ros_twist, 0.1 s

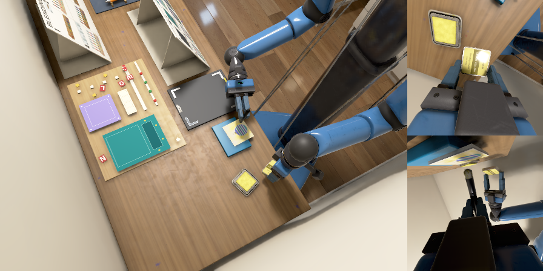R 333 -23 111, 32 94 -14, -94 33 0, 12. L 317 196 78, 0 0 -100, -94 -33 0, 63. Base. Camera 720 302 1022, -23 -32 -92, -89 45 6

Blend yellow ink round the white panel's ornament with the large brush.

right_twist: {linear: {x: 0.158, y: 0.068, z: -0.038}, angular: {x: -1.39, y: 0.36, z: 0.40}}
right_gripper: {position: 0.000}
left_twist: {linear: {x: 0.000, y: 0.000, z: 0.000}, angular: {x: 0.00, y: 0.00, z: 0.00}}
left_gripper: {position: 0.053}
cmd_vel: {linear: {x: 0.000, y: 0.000}, angular: {z: 0.00}}
